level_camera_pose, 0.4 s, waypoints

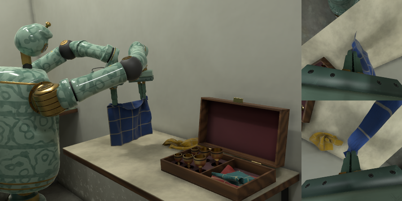R -63 339 1675, 2 100 -1, -99 2 11, 2. L -186 337 1584, 0 100 1, 13 0 99, 2. Base. Camera 586, -2 21 98, 100 8 0
R484585669502600499401502511002 L454584646500600501513500599002 B500500500

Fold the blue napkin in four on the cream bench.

R484585669502600499401502511005 L454584646500600501513500599000
